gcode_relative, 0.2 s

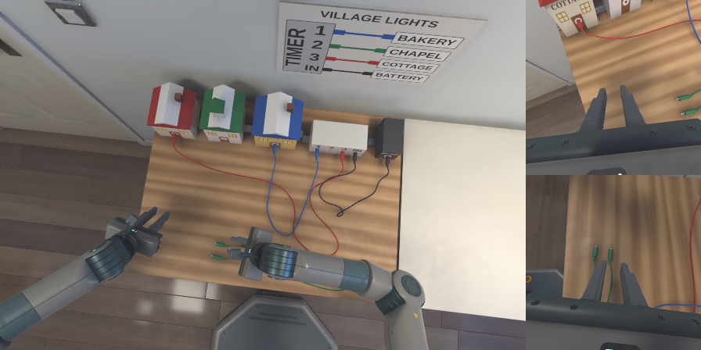R 485 176 73, 9 50 -86, 99 -16 1, 28. L 551 397 111, 50 -13 -86, -26 -97 0, 28. Base. Camera 487 72 1166, 20 4 -98, 11 -99 -2

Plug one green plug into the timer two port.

T1 G91 G1 X-1.3 Y2.1 Z-0.5
